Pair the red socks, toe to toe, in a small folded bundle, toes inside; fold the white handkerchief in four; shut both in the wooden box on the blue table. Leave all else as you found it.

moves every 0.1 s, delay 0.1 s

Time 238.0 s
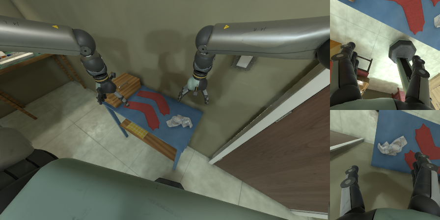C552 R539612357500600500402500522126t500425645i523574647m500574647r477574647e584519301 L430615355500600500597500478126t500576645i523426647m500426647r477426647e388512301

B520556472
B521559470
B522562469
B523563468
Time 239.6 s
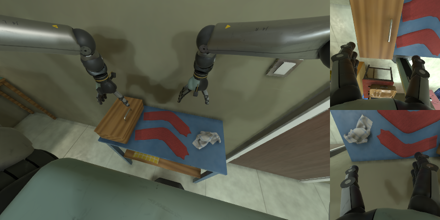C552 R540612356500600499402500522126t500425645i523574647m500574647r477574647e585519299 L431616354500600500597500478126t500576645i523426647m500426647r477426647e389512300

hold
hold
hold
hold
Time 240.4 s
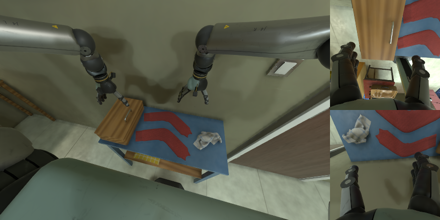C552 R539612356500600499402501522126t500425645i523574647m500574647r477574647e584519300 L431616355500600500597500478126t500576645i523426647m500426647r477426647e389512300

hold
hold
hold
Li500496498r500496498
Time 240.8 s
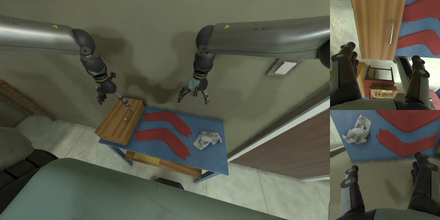C552 R539612356500600500402500522126t500425645i523574647m500574647r477574647e584519300 L431615355500600500597500478126t500576645i523426647m500426647r477426647e388512301

Li500487494r500487494
Li500481490r500481490
Li500477485r500477485
Li500482487r500482487
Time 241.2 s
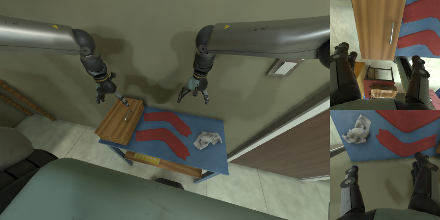C552 R539612356500600500402500522126t500425645i523574647m500574647r477574647e584519300 L431615355500600500597500478126t500576645i523408637m500426647r477408637e388512301

Li500489492r500489492
hold
hold
hold
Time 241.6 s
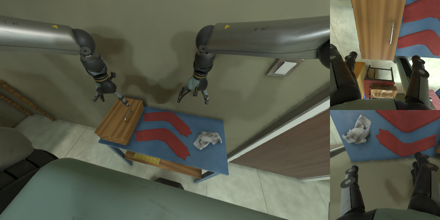C552 R539612356500600500402500522126t500425645i523574647m500574647r477574647e584519300 L431615355500600500597500478126t500576645i523398630m500426647r477398630e388512301

Ri500504498r500504498 Li500499499r500499499
Ri500513494r500513494
Ri500518490r500518490
Ri500524485r500524485
Ri500516489r500516489
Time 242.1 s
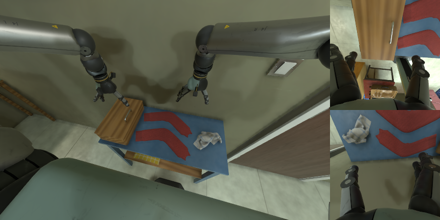C552 R539612356500600500402500522126t500425645i523587640m500574647r477587640e584519300 L431615355500600500597500478126t500576645i523398630m500426647r477398630e388512301

Ri500511491r500511491
Ri500505496r500505496
hold
hold
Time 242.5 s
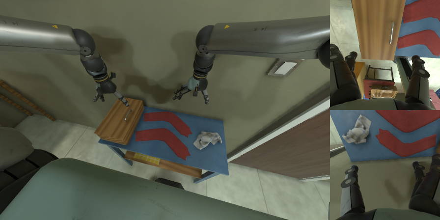C552 R539612356500600500402500522126t500424645i523603629m500574647r477603629e584519300 L431615355500600500597500478126t500576645i523398630m500426647r477398630e388512301

hold
L499498498500498500500
L497498498500496500500
L494497498501495500500
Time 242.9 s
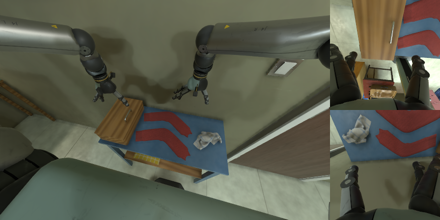C552 R539612356500600500402500522126t500424645i523603629m500574647r477603629e584519300 L430615354500600500598500480126t500576645i523398630m500426647r477398630e388512300

L492496498501493500500e497499496
L491496498501491499500e497498494
L490496498501489499500e496499494
L488495497501487499500e494500492
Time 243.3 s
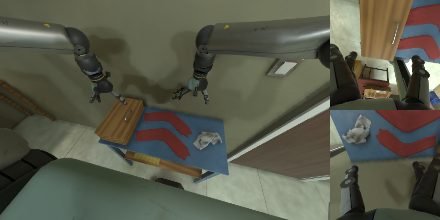C552 R539612356500600500402500522126t500424645i523603629m500574647r477603629e584519300 L426614354501600501600499493126t500576645i523398630m500426647r477398630e385512297

L486495496501486499500e492500490
L485495495501484499500e491501489
L485495495501482498500e491502489
L484496494500480497500e490503487
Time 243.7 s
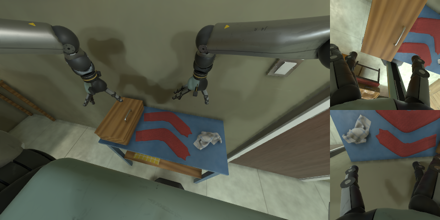C552 R539612356500600500402500522126t500424645i523603629m500574647r477603629e584519300 L419612353503600503598496517126t500576645i523398630m500426647r477398630e380513291

L484497493500479497500e489505486
L485498492500478497500e488507486
L487500491500477496500e488507485
L488501490499476495500e488508485
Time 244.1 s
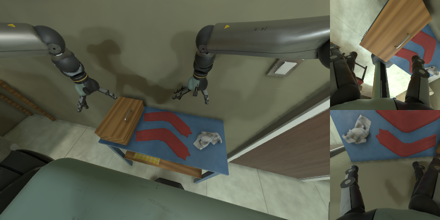C552 R539612357500600500402500522126t500424645i523603629m500574647r477603629e584519300 L413612350508600505587491548126t500576645i523398630m500426647r477398630e375516283

L490502490498476494500e488511485
L492504490498475493500e488514486
L495505490497474493500e488516487
L499506490496475492500e489518489
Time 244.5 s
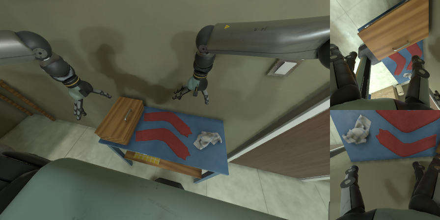C552 R539612357500600500402500522126t500424645i523603629m500574647r477603629e585519300 L410614347516598506562485577126t500576645i523398630m500426647r477398630e369523276

L503508490495475492500e490519490
L507509490494475491500
L510510490493475490500e491524493
L514510491493475490500e493526496
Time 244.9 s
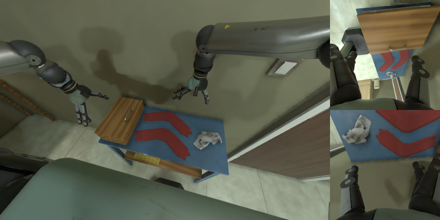C552 R539612357500600500402500522126t500424645i523603629m500574647r477603629e584519300 L412618343528596506526486595126t500576645i523398630m500426647r477398630e365531271

L518510492491476490500e494527499
L522510494490478490500e495530503
L526509495490479491500e497532506
L530508496489480491500e499530509
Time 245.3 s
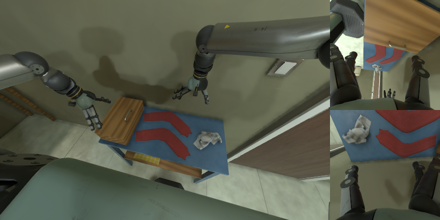C552 R539612357500600500402500522126t500424645i523603629m500574647r477603629e585519300 L422623341540592504491499600126t500576645i523398630m500426647r477398630e362543271

L533506496488481491500e501528512
L535504496487482492500
L537502496486483493500
Re498501501 L537501496486484494500e507521520
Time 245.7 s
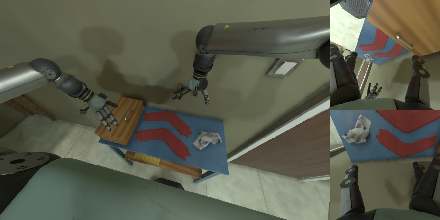C552 R539612357500600500402500522126t500424645i523603629m500574647r477603629e585519300 L437625340550587499465521591126t500576645i523398630m500426647r477398630e363553277

L538499497486485496500e508517523
L538497497486486497500e510513525
L537496496486487498500e511510526
L536494495486488500500e514508527
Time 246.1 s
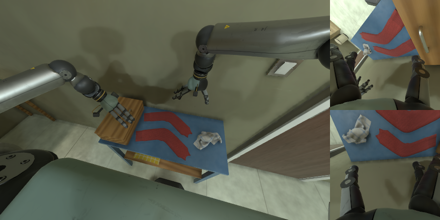C552 R539612357500600500402500522126t500424645i523603629m500574647r477603629e584519300 L453624339555583492449541575126t500576645i523398630m500426647r477398630e367559286

L534493495487489502500e515504527
L531494494487489503500e515498526
L529492494488489505500e517495528
L525491494489489506500e516491526
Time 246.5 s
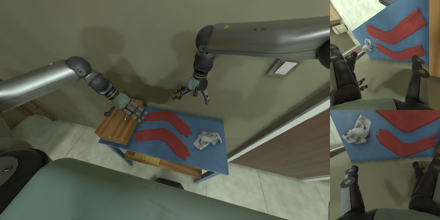C552 R539612356500600500402500522126t500424645i523603629m500574647r477603629e584519300 L466622337553584485435551557126t500576645i523398630m500426647r477398630e373559297

L522492494490489507500e516487524
L517492495491489508500e516486521
L514492496493489510500e518482521
L511493497494489511500e519480520
